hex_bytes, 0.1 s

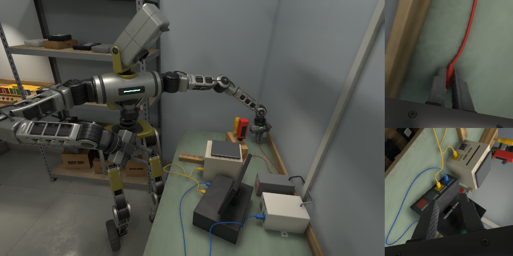R -147 459 624, 68 61 40, 25 -71 66, 33. L 461 680 1133, 13 99 -7, -99 12 -11, 10. Base. Camera 697, 3 47 88, 100 -5 0

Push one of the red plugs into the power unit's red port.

800800800800800800B3D8918017407F181D88CFFF800800800
